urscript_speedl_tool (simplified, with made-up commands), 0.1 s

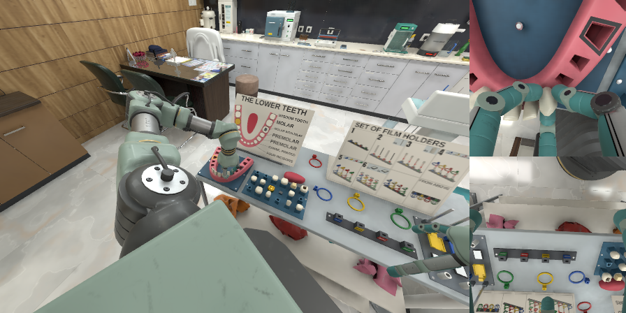R 405 390 59, 0 100 0, -58 0 82, 142, tips 0 -82 147, 71 41 147, -71 41 147. L -34 600 465, -4 100 1, 97 4 23, 12, tips 0 13 146, 13 -7 146, -13 -7 146. Base. Head 54 46. Camera 646, 0 72 69, 100 0 0

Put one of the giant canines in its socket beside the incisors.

right: speedl(in_tool([0.000, 0.000, 0.000, 0.00, 0.00, 0.00]), a=5)
right: rq_move(0)
right: set_thumb([0.000, 0.000, 0.000])
right: set_index([0.000, 0.000, 0.000])
right: set_middle([0.000, 0.000, 0.000])
left: speedl(in_tool([0.001, 0.001, -0.009, 0.00, 0.00, 0.00]), a=5)
left: rq_move(254)
left: set_thumb([0.000, 0.045, 0.026])
left: set_index([0.063, -0.031, 0.039])
left: set_middle([-0.061, -0.043, 0.040])
set_base([0.000, 0.000, 0.00])
set_head([0.00, 0.00])
